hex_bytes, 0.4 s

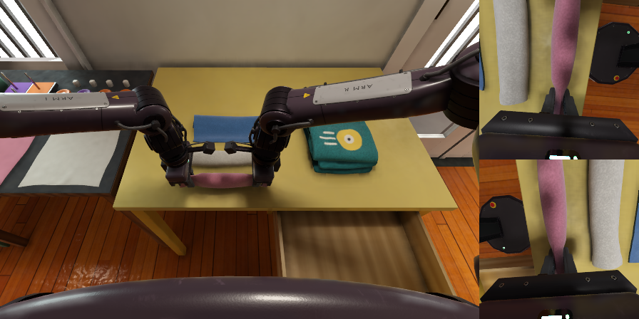R 48 596 324, -11 99 1, 0 -1 100, 14. L -144 596 323, 10 99 0, 0 0 -100, 15. Base. Head 0 56. Camera 1418, 0 83 55, 100 0 0

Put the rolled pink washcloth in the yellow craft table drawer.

7287F163E800800800EA992E811676800800800E94800800800800800
